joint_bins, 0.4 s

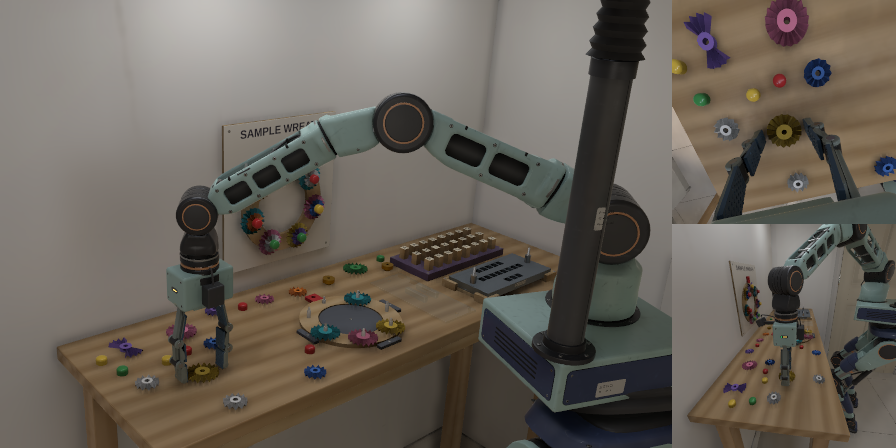R joints -63 63 11 60 -12 58 53, 267 602 804, 0 0 -100, 36 -93 0, 67. Torso joints 328. Base. Camera -856 788 1490, 88 -33 -35, -33 -94 5

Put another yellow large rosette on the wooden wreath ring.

129 129 129 127 129 129 127 96 128 128 128 128
